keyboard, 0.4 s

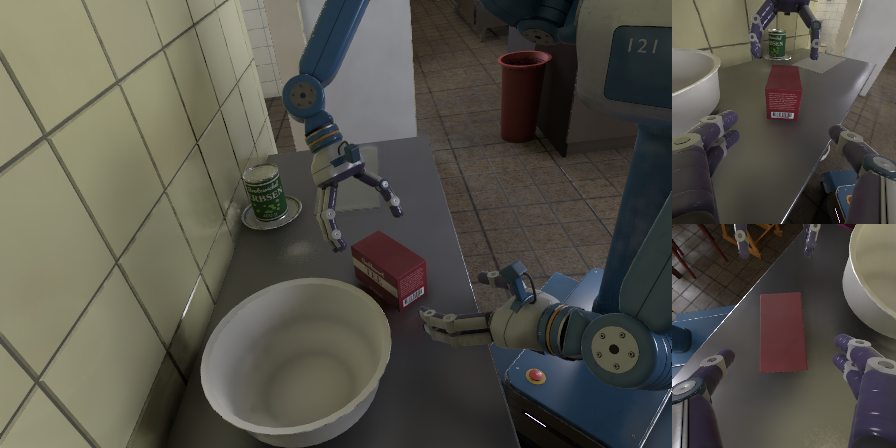R -15 444 620, 33 82 -46, -82 0 -58, 110, tips 0 -64 145, 12 63 147, -12 63 147. L 104 478 462, -55 36 75, 81 0 59, 100, tips 0 59 145, 12 -58 147, -12 -58 147. Camera 1335, -9 57 82, 99 15 0

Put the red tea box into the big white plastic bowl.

R> d14 f36 s21 x26 thumb 0 13 0 index 0 -16 0 middle 0 -16 0
